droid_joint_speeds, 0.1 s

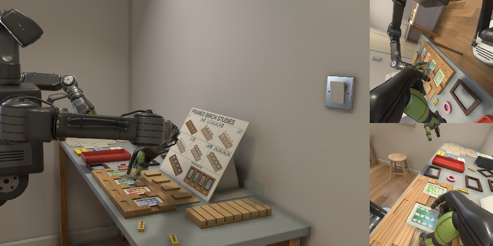R joints 86 16 -99 75 131 -62 -36, 414 54 48, -43 -2 -90, -1 100 -2, 40, tips 15 9 125, 15 85 126, 6 44 68, -10 41 61, -22 40 55. L joints 56 109 -52 126 136 -58 -93, 319 335 171, 43 -3 -90, 8 100 1, 64, tips 15 7 124, 15 -100 125, 6 -44 75, -10 -40 66, -22 -39 59. Torso joints 344. Base. Camera 19 -1223 461, 42 89 -16, 91 -42 3

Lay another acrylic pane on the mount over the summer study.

[-0.02, 0.00, -0.01, 0.02, -0.02, 0.03, 0.01, 0.74, 0.000, 0.000, 0.000, 0.000, 0.000, 0.000, 0.000, 0.000, 0.000, 0.000, 0.000, 0.000, 0.000, 0.000, 0.000, 0.00, 0.00, 0.00, 0.00, 0.00, 0.00, 0.00, 0.34, 0.000, 0.000, 0.000, 0.000, 0.000, 0.000, 0.000, 0.000, 0.000, 0.000, 0.000, 0.000, 0.000, 0.000, 0.000, 0.000, 0.000, 0.000, 0.00]
